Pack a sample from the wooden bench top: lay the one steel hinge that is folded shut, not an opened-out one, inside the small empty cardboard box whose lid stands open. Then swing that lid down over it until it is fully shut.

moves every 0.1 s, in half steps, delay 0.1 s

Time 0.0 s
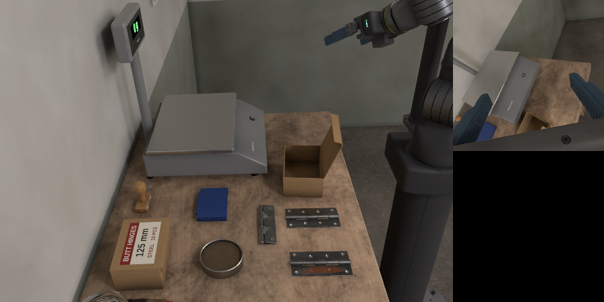C534 R565598504446554564583523551110

hold
R489506504498492502500
R469512510495480507500
R445518511498462511500
R423522503501444516460
R416522489510434518460
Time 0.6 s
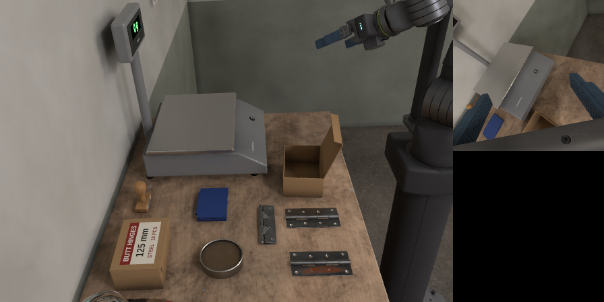C534 R553602506427550547565529570089

R418520470518430517465
R424524450523430512500
R430532437528432507500
R437542429529434502500
R441550422530434498500
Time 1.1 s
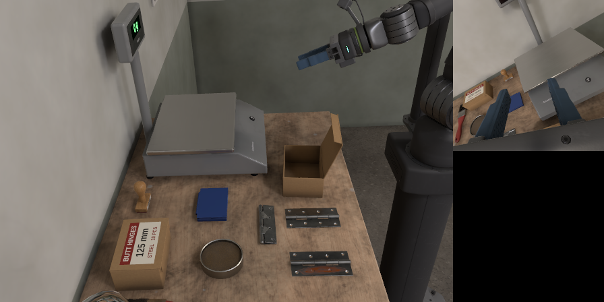C534 R533610492407538503508513599054

R449558421527438494500
R453564422525442491500
R458570423522444489500
R464572424522444487500
R468578425522444485500
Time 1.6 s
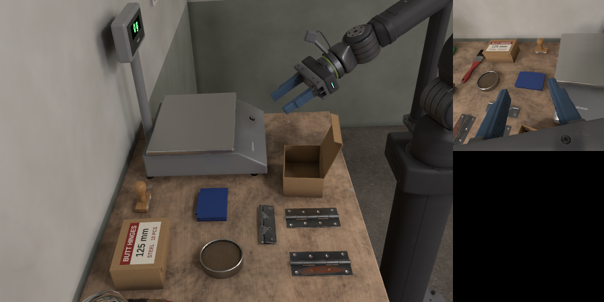C534 R520627472420549465456492590054

R473582428519444484500
R477584429517442482500
R482588430517440482500
R484590432519438482500
R489588437519436482500
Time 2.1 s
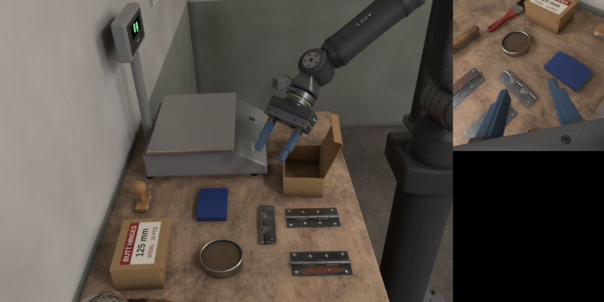C534 R515650453456568441415490552054

R491586445518436480500
R493572455517440482500
R495554466514452487500
R498530480509470492500
R498514490505484495500
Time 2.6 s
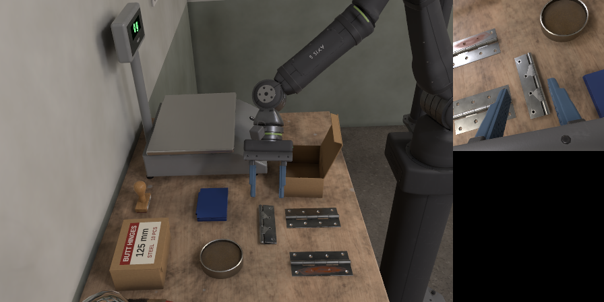C534 R513667442496580440400499506054

hold
hold
R500500498
R499508496
R498518492
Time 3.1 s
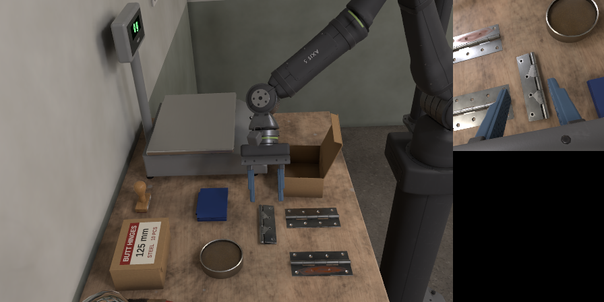C534 R512669441498581441400500504054

R499534486
R500548480
R500548480
R499538484
R500528490
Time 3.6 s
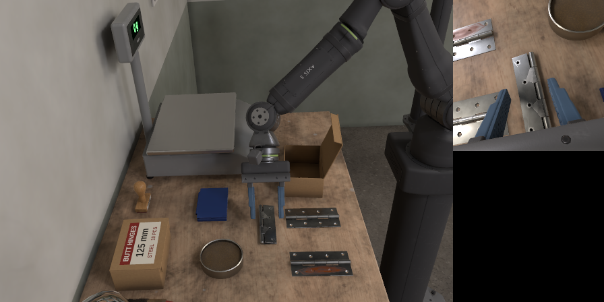C534 R512679437498580441400500503054

R501518494
hold
R500502498
R500500500500500500460
R500500500500500500460
R500500500500500500460
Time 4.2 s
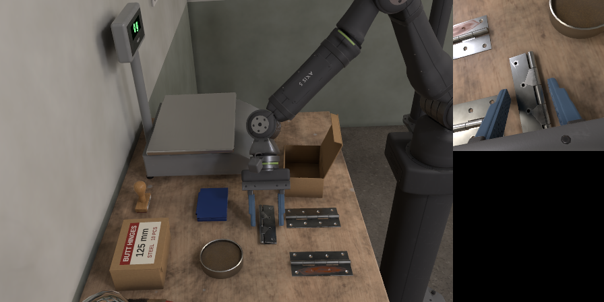C534 R512682436498580441400500504054

R500500500500500500460
R500500500500500500490
R500500500500500500490
R500500500500500500490
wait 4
R503480504
R506458509
R509428516
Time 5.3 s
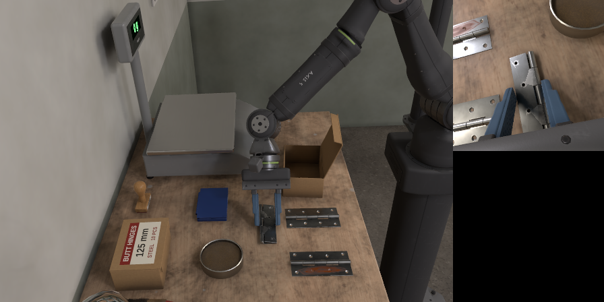C534 R513679436498580441400500504037

R513408524
R523408542502502500500
R533422561504504499500
R544446575504506499500
R550472586504506499500
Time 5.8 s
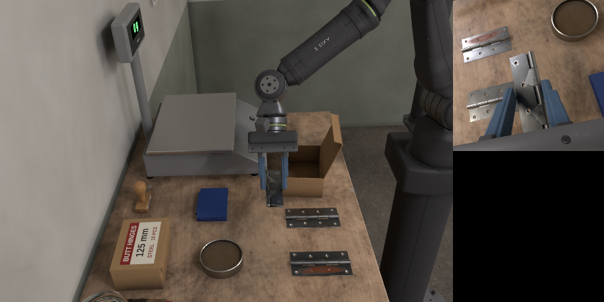C534 R519657447496581442400500506037

R553490591506506499500
R551498592508506498500
R548502586506506499500
R544504577506504499500
R534502556
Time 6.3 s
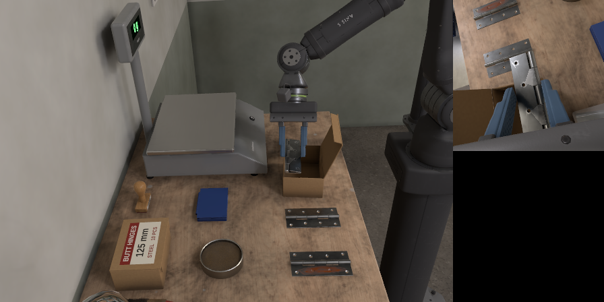C534 R533655471493584446401500512037

R519502533504502499500
R508502517
hold
hold
hold
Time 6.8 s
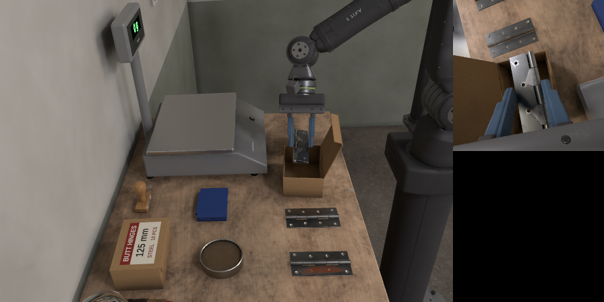C534 R537656477493585448401500513037

R500512500
R502528498502500500500
R502548498504500499500
R502562500504500501500
R500568500504500499500
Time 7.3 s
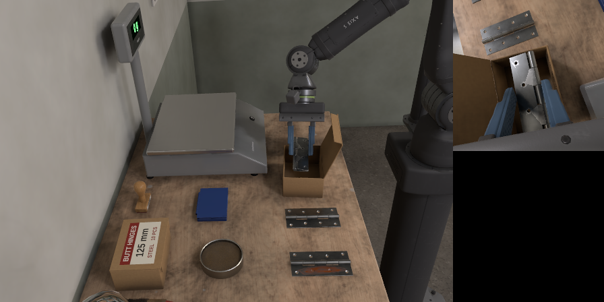C534 R537666477493586450401500513037

R500562500504500499500
R502556500504500499500
R502544500504502501500
R500530500
R500522500502500500510
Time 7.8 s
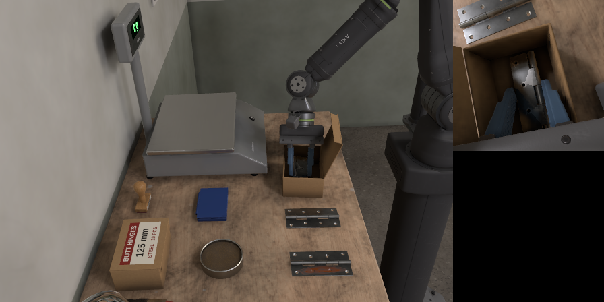C534 R537679477493588453401500514038

R500512502502500500508
hold
R500500500500500500500
hold
hold
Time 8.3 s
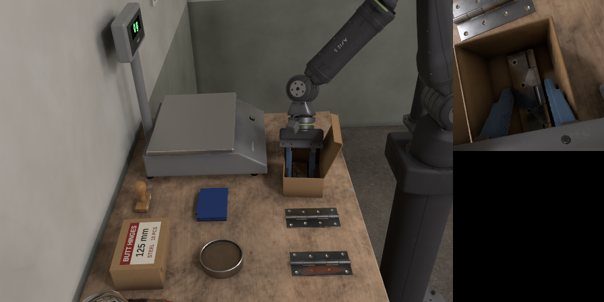C534 R537681477493588453401500514046

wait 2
R500480500496500501500
R500454500490500500460
R498426500484500501460
R498404500480500502460
R502392500478504504500
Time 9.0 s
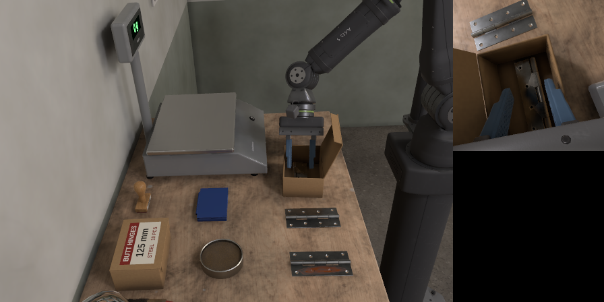C534 R537666477492583444401500514046

R506392499480508504500
R516392499482510502476
R526402497482512502500
R552424493484516503500
R580450490488516502500
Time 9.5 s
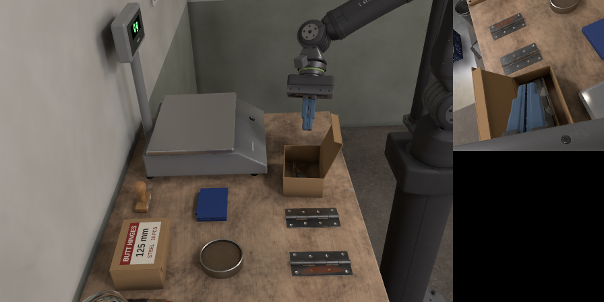C534 R543639476483572433403500525000

R598474488490516502500
R596498491494514501500
R580528492496512501500
R554552493498510500500
R524550497498508498500
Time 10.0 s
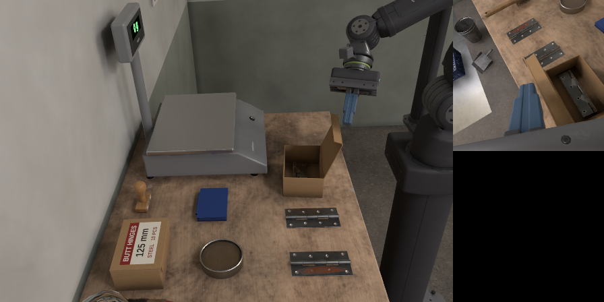C534 R565642474473568432407500537000

R508534500
R500518500
hold
R500500500
hold
R498500500
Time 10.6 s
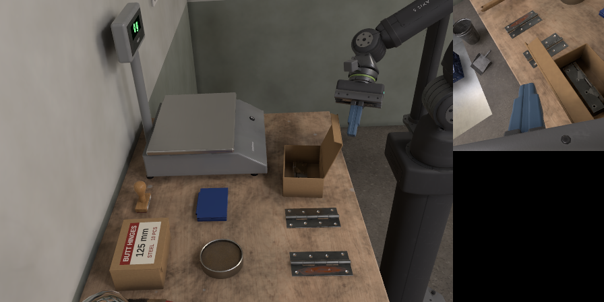C534 R566647473472568432408501539000

R488500502
R474498503
R456498505
R440498508
R431502510
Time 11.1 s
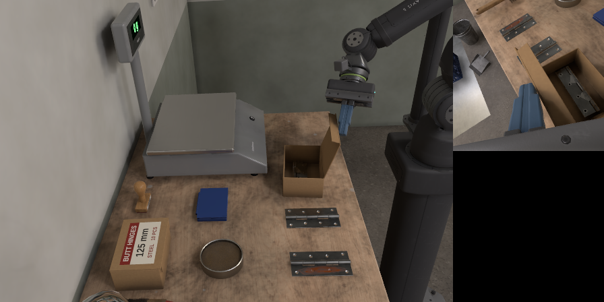C534 R557646475472568432408501538000

R426506509
R428516509
R432526508
R440536508
R450542506
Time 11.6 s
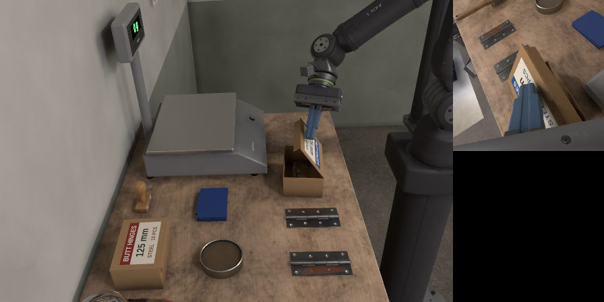C534 R539652477472568432408501538000

R464544503
R474544503
R484540501
R488534502
R494524501
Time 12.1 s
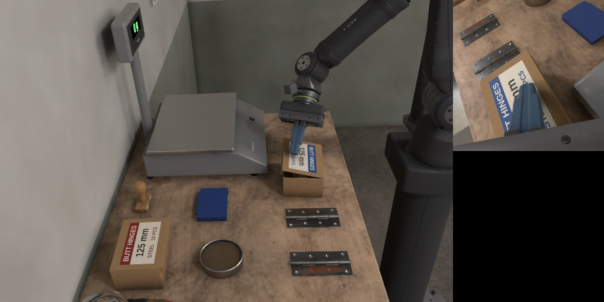C534 R532663478472568432408501538000

R498516500
R500510500
R500508500
hold
hold
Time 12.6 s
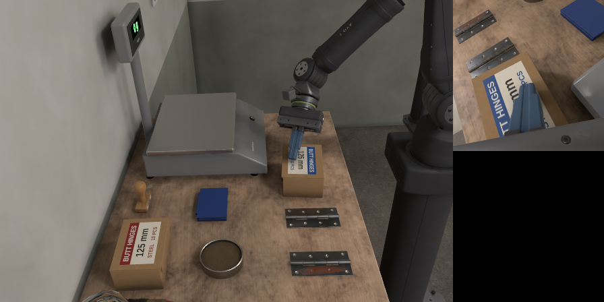C534 R532665478472568432408500539000

R503490505
R507472513500500500540
R511446522500500500540
R512430530502500500540
R513428532500500500540
R510440527500500500540
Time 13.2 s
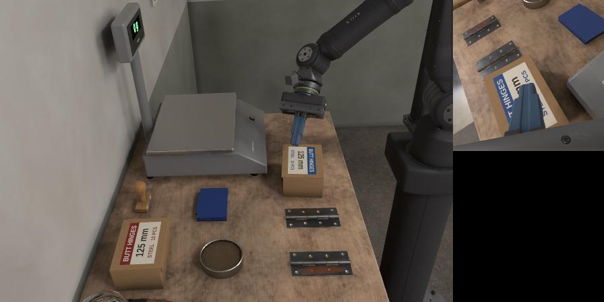C534 R534653484472568432408500539008

R508456519500500500540
R504472511500500500540
R501488506500500500540
R500498502500500500531
hold
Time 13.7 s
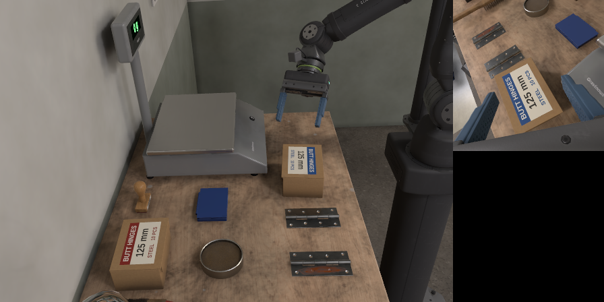C534 R536644487472568432408500539108

hold
hold
hold
hold
hold
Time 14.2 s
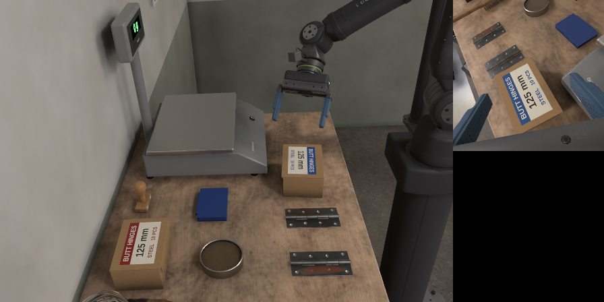C534 R536645487472568432408500539110

hold
hold
hold
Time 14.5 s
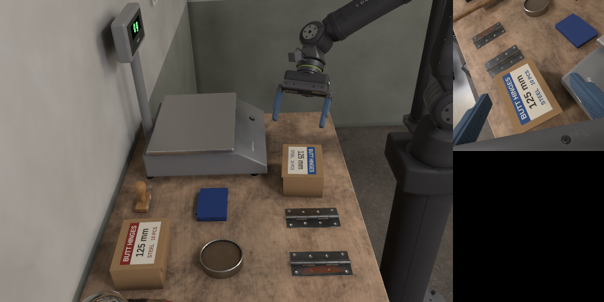C534 R536645487472568432408500539110

hold
hold
hold
hold
hold
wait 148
done
